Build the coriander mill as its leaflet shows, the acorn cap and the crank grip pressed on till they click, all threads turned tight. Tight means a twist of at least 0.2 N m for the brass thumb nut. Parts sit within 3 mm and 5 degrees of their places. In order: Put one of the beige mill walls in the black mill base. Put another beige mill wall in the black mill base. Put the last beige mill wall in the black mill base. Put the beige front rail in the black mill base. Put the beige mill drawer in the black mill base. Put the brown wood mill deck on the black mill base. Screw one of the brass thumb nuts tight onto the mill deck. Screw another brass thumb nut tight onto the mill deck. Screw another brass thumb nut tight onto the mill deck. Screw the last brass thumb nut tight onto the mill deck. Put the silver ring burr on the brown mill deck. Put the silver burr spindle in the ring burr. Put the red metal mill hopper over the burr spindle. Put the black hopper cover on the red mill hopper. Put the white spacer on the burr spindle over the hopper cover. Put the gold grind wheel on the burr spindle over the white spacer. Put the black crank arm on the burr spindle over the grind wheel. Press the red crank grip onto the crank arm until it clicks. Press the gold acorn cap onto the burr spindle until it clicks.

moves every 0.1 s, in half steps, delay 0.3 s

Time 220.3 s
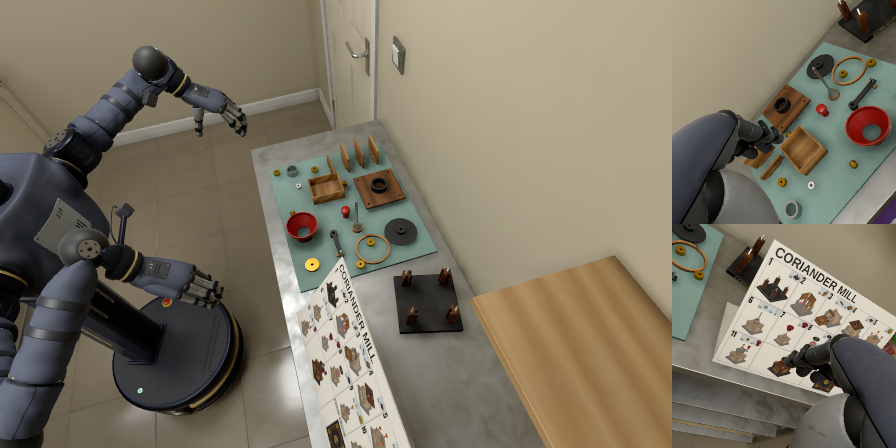C555 R414677334500600500600500498096t515488623i521606624m504606625r487607622l472604602e367655261 L413664442500600500400500502096t515512623i521394624m504394625r487393622l472396602e353655504

hold
R500494500 L500494500
R500482500e500482500 L500480500e500482500
R500464500e500464500 L500464500e500464500
R498452499e500454500 L498452499e501456498
R498452499e501458503 L498452499e503458499
R500456500e502460501 L500456500e503460499
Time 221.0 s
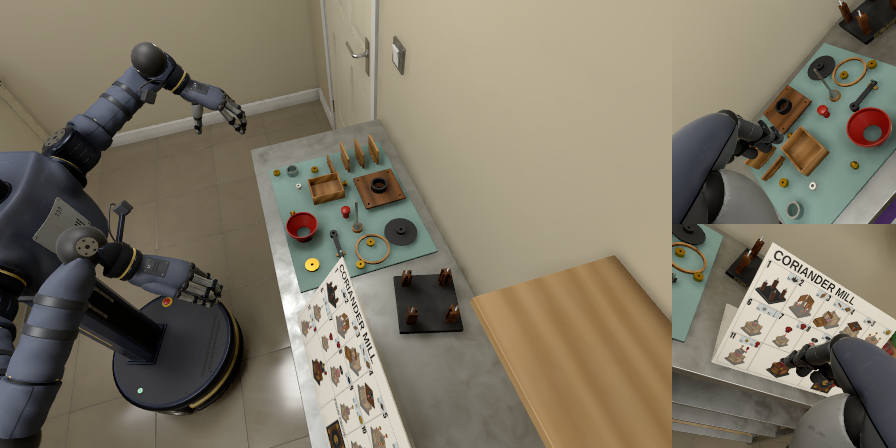C555 R414674334500600500600500498096t515488623i521606624m504606625r487607622l472604602e367654261 L414660442500600500400500502096t515512623i521394624m504394625r487393622l472396602e353653503

R500460500e500458500 L500460500e500458500
R500464500e499460497 L500464500e497460501
R500476500e499468497 L500476500e495468503
hold
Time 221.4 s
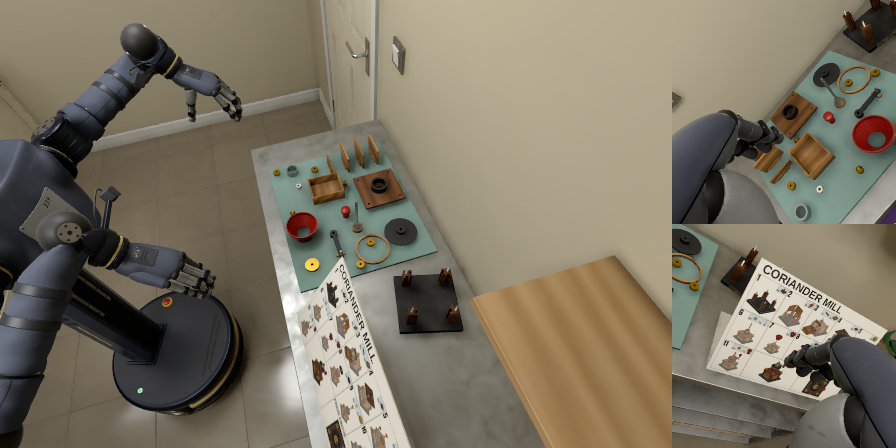C555 R414664334500600500600500498096t515488623i521606624m504606625r487607622l472604602e367644262 L413650442500600500400500502096t515512623i521394624m504394625r487393622l472396602e353644503

hold
hold
hold
hold
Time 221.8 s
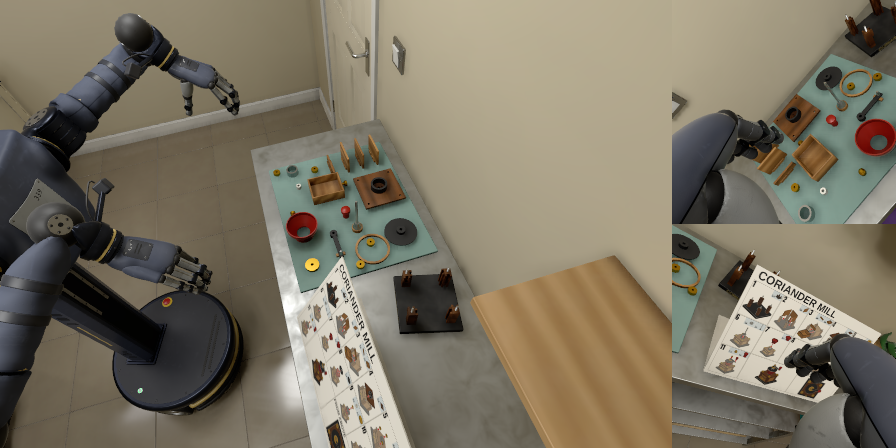C555 R414660334500600500600500498096t515488623i521606624m504606625r487607622l472604602e367638261 L413646442500600500400500502096t515512623i521394624m504394625r487393622l472396602e353637504

R498498499 B500500497
R498498499 L498498499 B500500486
B500500469
R499500496 B500500452
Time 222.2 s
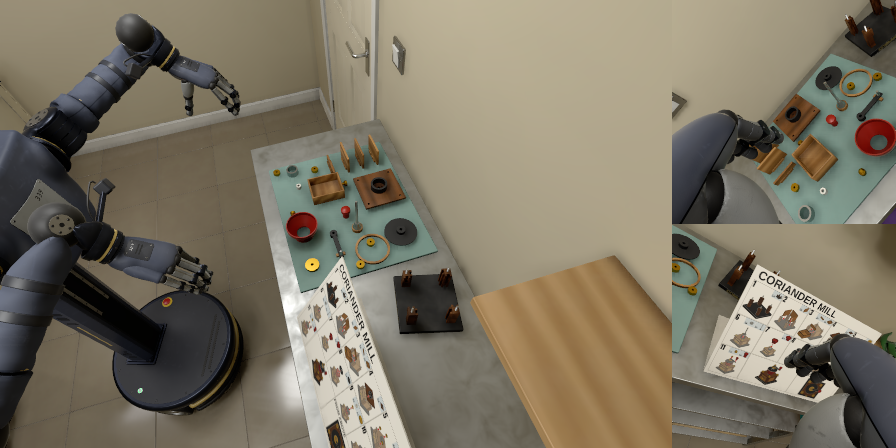C555 R414660334500600500600500498096t515488623i521606624m504606625r487607622l472604602e367638261 L413646442500600500400500502096t515512623i521394624m504394625r487393622l472396602e353637504

L502498492 B500500441
R499500494 B500500436
B500500438
L498500502 B500500447
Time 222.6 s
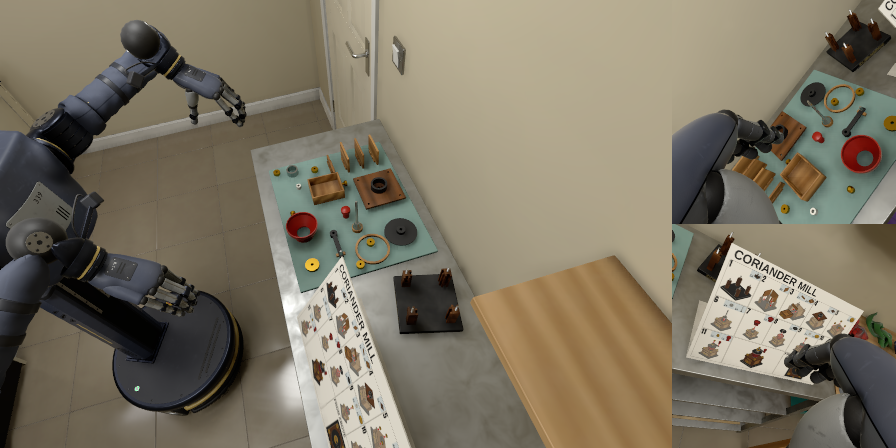C555 R408660322500600500599500487096t515488623i521606624m504606625r487607622l472604602e357638255 L420646429500600500401500513096t515512623i521394624m504394625r487393622l472396602e363637498

B500500460
B500500477
L500500504 B502500492
R502500504 L500500506 B509500499
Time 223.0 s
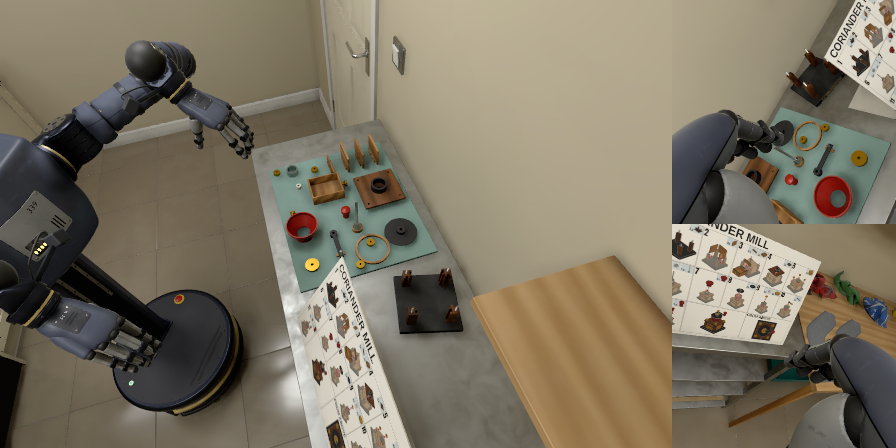C555 R397660302500600500595500470096t515488623i521606624m504606625r487607622l472604602e333638246 L427646405500600500405500530096t515512623i521394624m504394625r487393622l472396602e384637483

B521500498
B532500496
B542500494
B550500491
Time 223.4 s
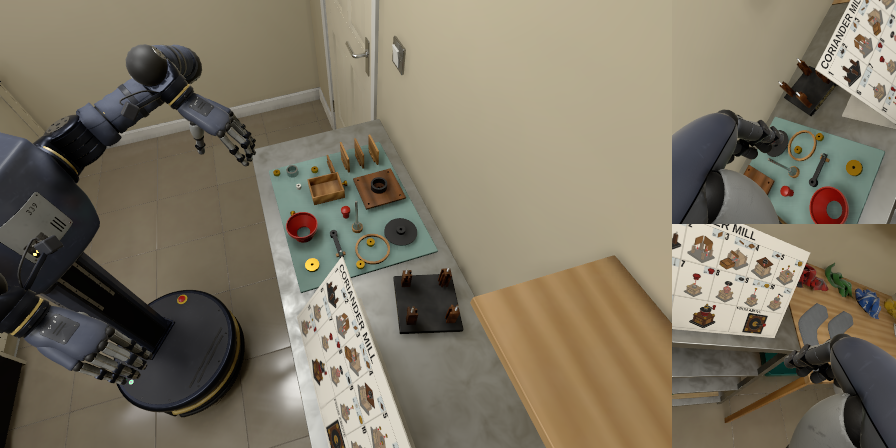C555 R396659299501600500595499467096t515488623i521606624m504606625r487607622l472604602e329638244 L429645402500600500405500532096t515512623i521394624m504394625r487393622l472396602e390637479

B557499490
B562499489
B564499490
B565499490
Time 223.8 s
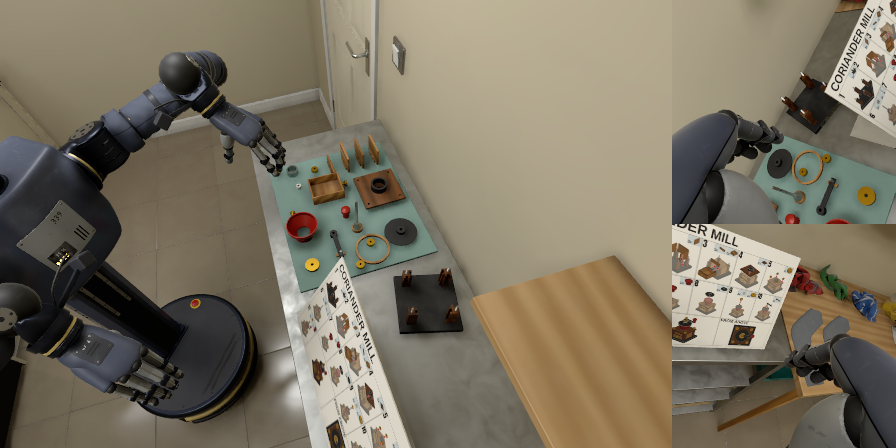C555 R414660290500600500594500465096t515488623i521606624m504606625r487607622l472604602e343638237 L449646392500600500406500534096t515512623i521394624m504394625r487393622l472396602e408637471

B563499490
B560500491
B554500492
B546500492
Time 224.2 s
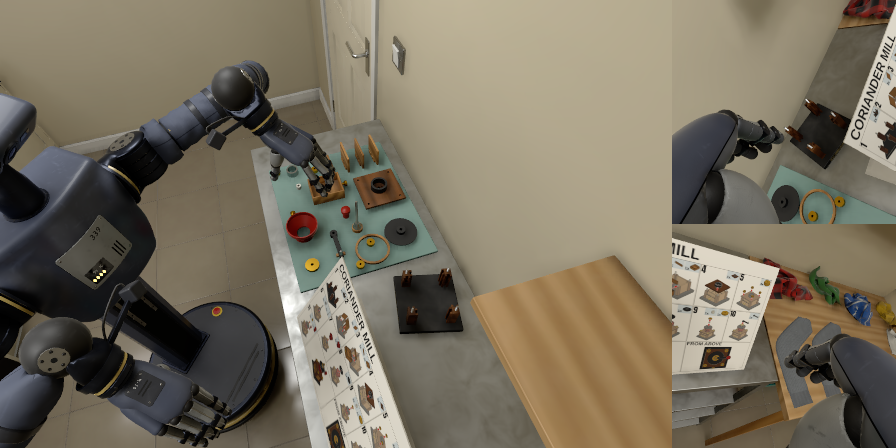C555 R438660276500600500593500462096t515488623i521606624m504606625r487607622l472604602e365638226 L476646377500600500407500538096t515512623i521394624m504394625r487393622l472396602e438637458

B537500493
B527500495
B515500497
hold
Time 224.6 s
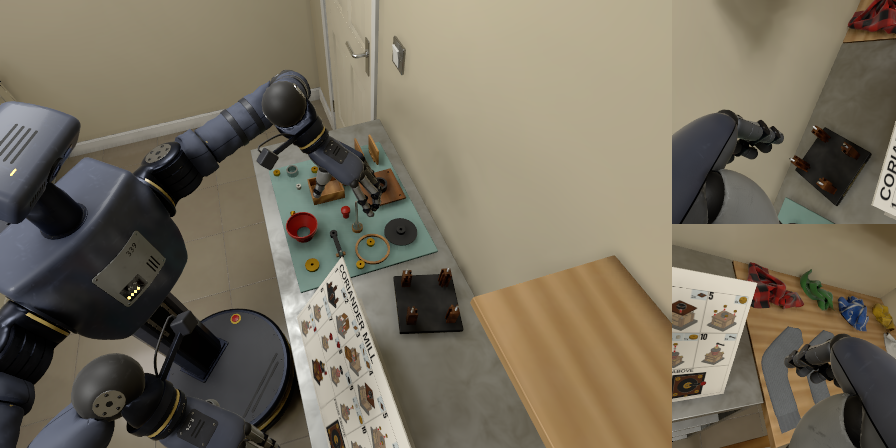C555 R457660265500600500592500460096t515488623i521606624m504606625r487607622l472604602e383638217 L498646365500600500408500540096t515512623i521394624m504394625r487393622l472396602e462637446

hold
hold
hold
hold
